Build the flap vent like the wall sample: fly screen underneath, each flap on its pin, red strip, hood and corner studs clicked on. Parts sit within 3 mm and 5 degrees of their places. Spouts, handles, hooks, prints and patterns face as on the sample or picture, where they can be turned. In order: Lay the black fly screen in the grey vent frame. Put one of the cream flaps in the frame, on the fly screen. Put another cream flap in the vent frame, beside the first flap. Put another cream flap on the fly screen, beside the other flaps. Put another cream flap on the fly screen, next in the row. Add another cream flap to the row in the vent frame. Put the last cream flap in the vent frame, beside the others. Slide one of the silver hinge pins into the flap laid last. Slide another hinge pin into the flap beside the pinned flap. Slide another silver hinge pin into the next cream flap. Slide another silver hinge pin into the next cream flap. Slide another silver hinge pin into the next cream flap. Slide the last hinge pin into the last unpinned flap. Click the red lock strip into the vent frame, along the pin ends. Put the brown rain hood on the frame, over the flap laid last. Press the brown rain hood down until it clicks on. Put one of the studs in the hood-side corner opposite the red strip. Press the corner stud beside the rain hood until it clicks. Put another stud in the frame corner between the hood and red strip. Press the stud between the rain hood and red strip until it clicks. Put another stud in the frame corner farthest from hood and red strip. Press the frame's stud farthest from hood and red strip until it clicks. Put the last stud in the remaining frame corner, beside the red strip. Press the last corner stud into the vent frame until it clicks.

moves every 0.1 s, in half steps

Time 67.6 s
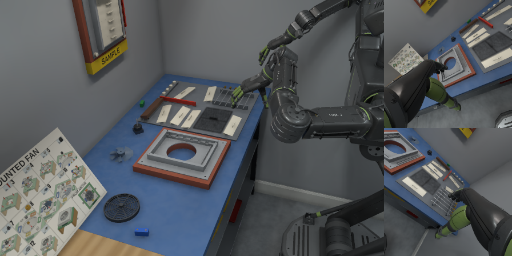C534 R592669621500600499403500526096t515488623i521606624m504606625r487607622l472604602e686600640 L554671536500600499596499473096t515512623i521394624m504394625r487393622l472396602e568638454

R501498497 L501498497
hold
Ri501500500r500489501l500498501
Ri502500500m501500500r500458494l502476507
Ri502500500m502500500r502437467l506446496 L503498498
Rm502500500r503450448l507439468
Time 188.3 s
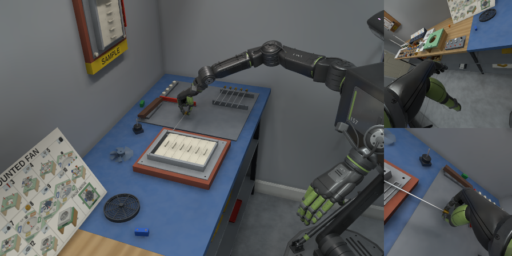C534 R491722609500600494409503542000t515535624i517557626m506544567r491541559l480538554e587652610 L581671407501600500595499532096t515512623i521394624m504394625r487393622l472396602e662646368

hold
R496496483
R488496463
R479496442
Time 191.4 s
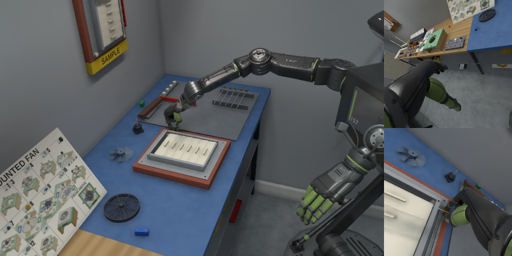C534 R478722577502600496411503545001t514535624i516558627m506544567r491541559l479538554e570652590 L581671408501600500595499531096t515512623i521394624m504394625r487393622l472396602e661647368

R501484497t500496500i499505500
R504474499501498502500
R518472512502492503500t500499500i499504500m500500501r500500501l500500501
R531478525503488505500t501501500i500501499m500499503r500500502l500500502
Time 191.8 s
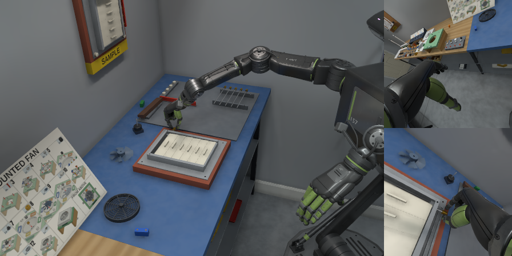C534 R479719577501600497409502542007t514531624i515563626m506544567r491541559l479538554e572650593 L581672407501600500595499531096t515512623i521394624m504394625r487393622l472396602e661646368

R532486527505488504500t501501500i500500499m500499505
R525492520505490504500t501500500m500500505r500500502l501500502
R514496510m500500502r499500502l501500502
R507498503i500499500m500500502
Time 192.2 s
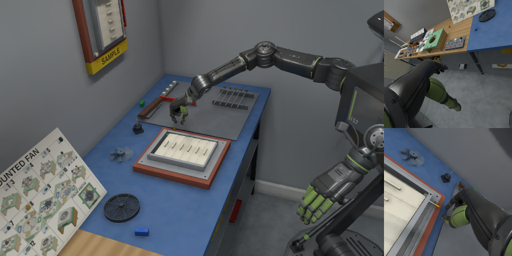C534 R484717582498600500407498536006t514532624i515563626m506543573r491541562l479538557e577649600 L581671408501600500595499531096t515512623i521394624m504394625r487393622l472396602e661646368

R503498501500498500500r500500502
Rr500500502l500501501
Rr500500502
Rr500500502l500501501
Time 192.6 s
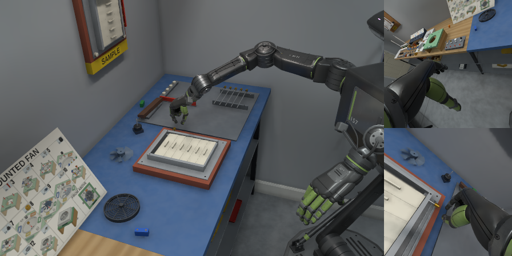C534 R484717582498600500407498535006t515532624i515562626m506543574r490541565l479539559e578649601 L581671408501600500595499531096t515512623i521394624m504394625r487393622l472396602e661646368

hold
R501508494500502500500l500500501
R501520490
R496520483
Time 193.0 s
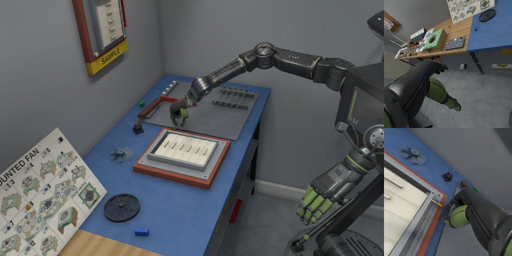C534 R484720581498600500407498536006t515532624i515562626m506543574r490541566l479539560e577650600 L581671408501600500595499531096t515512623i521394624m504394625r487393622l472396602e661646368

R492510477
R492502469
R493498471
R493496478e487496480
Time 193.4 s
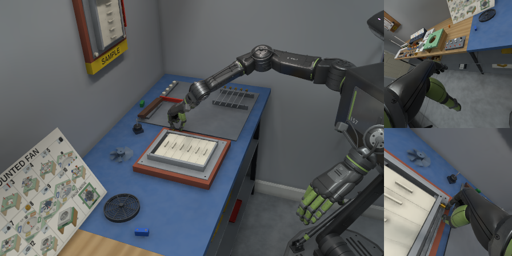C534 R481721575498600500407498536006t515532624i515562626m506543574r490541566l479539560e574651596 L581671408501600500595499531096t515512623i521394624m504394625r487393622l472396602e661646368

R496496486e490494485
R499496491
R501498494
hold
hold
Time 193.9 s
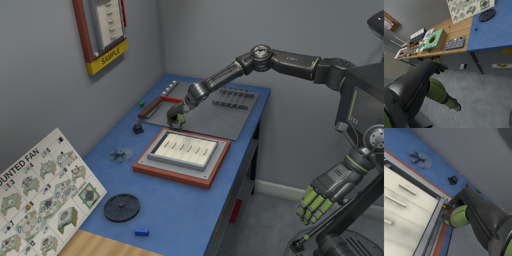C534 R481721573498600500407498536006t515532624i515562626m506543574r490541566l479539560e573650594 L581671408501600500595499531096t515512623i521394624m504394625r487393622l472396602e661646368

R507494510
R510490522
R514480529
R514472525
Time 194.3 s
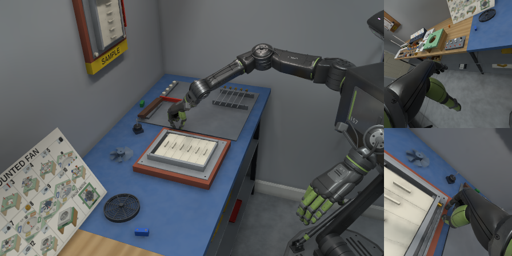C534 R482719577498600500407498536006t515532624i515562626m506543574r490541566l479539560e575650597 L581671408501600500595499531096t515512623i521394624m504394625r487393622l472396602e661646368

R508478516
R504488507
hold
hold
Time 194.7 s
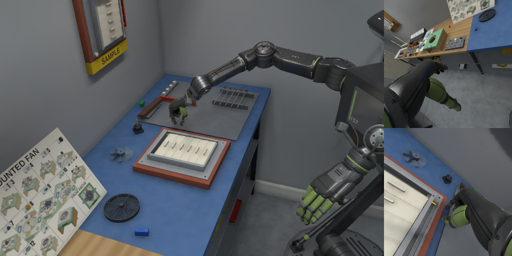C534 R483717579498600500407498536006t515532624i515562626m506543574r490541566l479539560e576649599 L581671408501600500595499531096t515512623i521394624m504394625r487393622l472396602e661646368

R502498499
hold
R503494501
R503478501
R508462505
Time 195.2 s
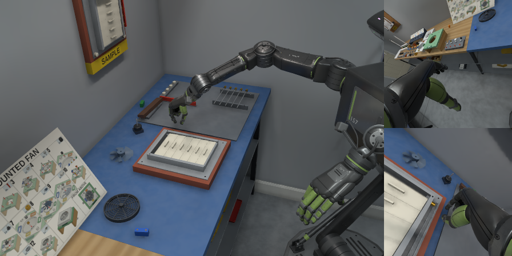C534 R483714579498600500407498536006t515532624i515562626m506543574r490541566l479539560e577648599 L581671408501600500595499531096t515512623i521394624m504394625r487393622l472396602e661646368

R528460525
R549466549501500502500
R564480566
R573496572501500502500
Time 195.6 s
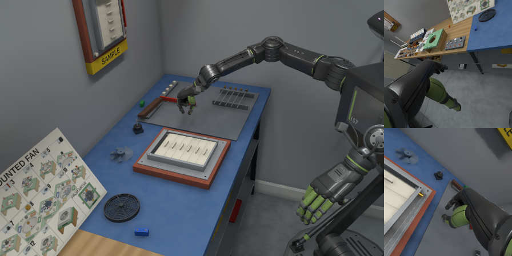C534 R494709591497600501407497536006t515532624i515562626m506543574r490541566l479539560e586647610 L581671408501600500595499531096t515512623i521394624m504394625r487393622l472396602e661646368

R576504577
R575506575
R575504575501500502500
R575504575
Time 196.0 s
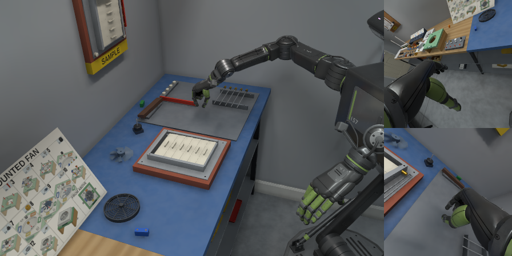C534 R510710608495600502407495536006t515532624i515562626m506543574r490541566l479539560e605651622 L581671408501600500595499531096t515512623i521394624m504394625r487393622l472396602e661646368

R575504575e588524533
R575504575499500503500e589528526
R577504574e592530521
R576504572501500502500e590530513
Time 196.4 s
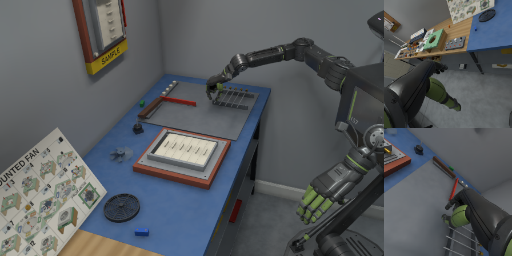C534 R526712625494600502407494536006t515532624i515562626m506543574r490541566l479539560e625657628 L581671408501600500595499531096t515512623i521394624m504394625r487393622l472396602e661647368

R574506573
R574504573
R575504575501500502500
R575502575e575516494
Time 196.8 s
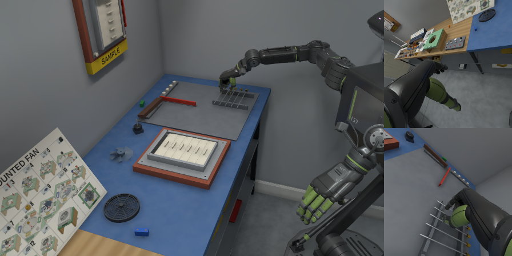C534 R542713641493600502407492536006t515532624i515562626m506543574r490541566l479539560e643661629 L581671408501600500595499531096t515512623i521394624m504394625r487393622l472396602e661646368

R575504575e564516492
R572504574501500502500e560512489
R572504574e554508488
R574506573501502502500e549510487
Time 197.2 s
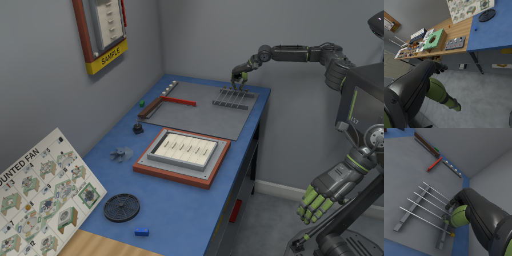C534 R558715658491600503407491536006t515532624i515562626m506543574r490541566l479539560e656664627 L581671408501600500595499531096t515512623i521394624m504394625r487393622l472396602e661647368

R569510569e537516488
R561516561501500502500
R542522542
R524526522
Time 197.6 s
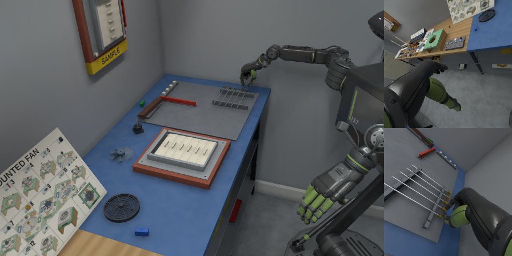C534 R570719670490599503408490537006t515532624i515562626m506543574r490541566l479539560e663668625 L581671408501600500595500531096t515512623i521394624m504394625r487393622l472396602e661647368

R510516508
hold
R499498498
hold
R499500498
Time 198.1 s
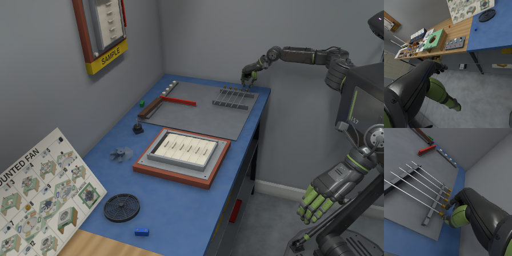C534 R571721671490599503408490537006t515532624i515562626m506543574r490541566l479539560e663669624 L581671408501600500595500531096t515512623i521394624m504394625r487393622l472396602e661647368

R498512497
R498524497
R499526498502500499500
R499520498
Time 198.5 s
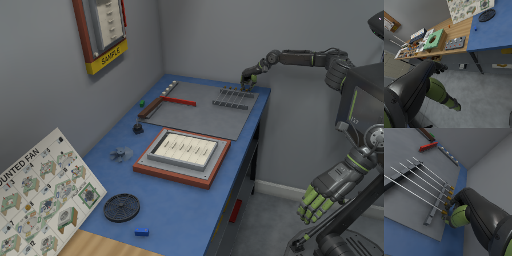C534 R570726671491600504407490537006t515532624i515562626m506543574r490541566l479539560e662670624 L581671408501600500595500531096t515512623i521394624m504394625r487393622l472396602e661647368

R499512498
hold
R501500497
R501498497
hold
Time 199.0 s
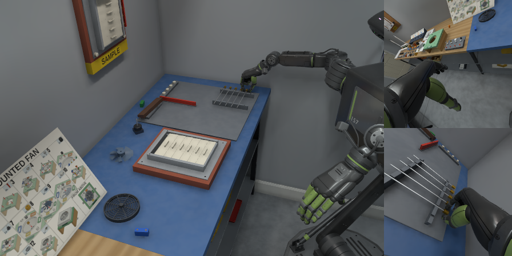C534 R570728671491600504407490537006t515532624i515562626m506543574r490541566l479539560e662670624 L581671408501600500595500531096t515512623i521394624m504394625r487393622l472396602e661647368

hold
hold
hold
R498498497
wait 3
Rt501504500i501494500
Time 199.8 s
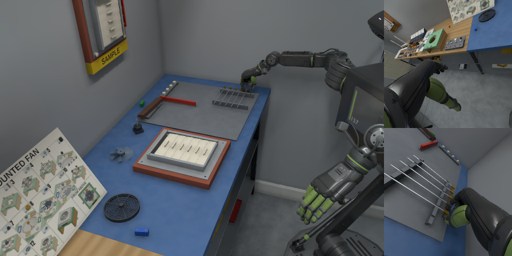C534 R570728670491600504407490537005t515532624i515562626m506543574r490541566l479539560e662670624 L581671408501600500595499531096t515512623i521394624m504394625r487393622l472396602e661647368

hold
Rt500504500i501494500
Rt500501500i500498499
Rt501505498i501494497m500500499r500500499l500500499
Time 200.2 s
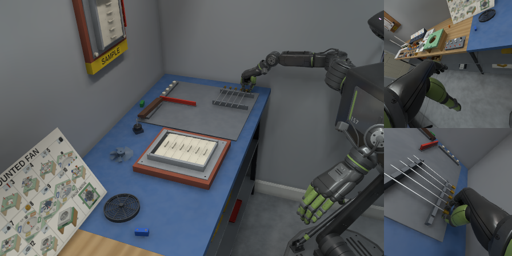C534 R570728670491600504407490537002t515534625i516557626m506543574r490541566l479539560e662670624 L581671408501600500595500531096t515512623i521394624m504394625r487393622l472396602e661647368

Rt501510497i502490496m500500497r500500497l501500497
Rt501512496i502489496
Rm500500497r500500497l501501497
Rm500500497r500500497l501501497
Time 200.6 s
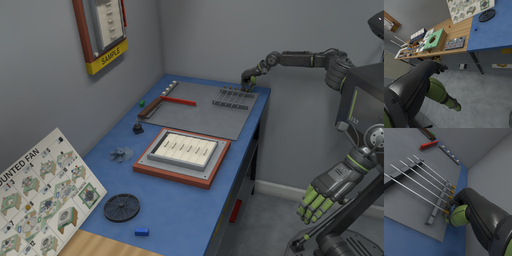C534 R570728670491600504407490537000t515535624i517557625m506543571r490540563l479539557e662670624 L581671408501600500595499531096t515512623i521394624m504394625r487393622l472396602e661647368

Rm500500497
Rm500500497r500500497l500500498
hold
Rm500500497r500501497l500500498
Rl501499500
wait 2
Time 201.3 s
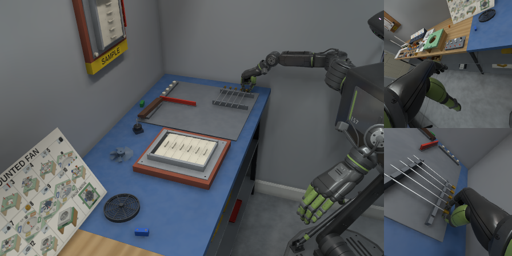C534 R570728670491600504407490537000t515535624i516557625m507543565r491541558l480538554e662670624 L581671408501600500595500531096t515512623i521394624m504394625r487393622l472396602e661647368

Rl501499501
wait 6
R499494498
R499488498
R499472498
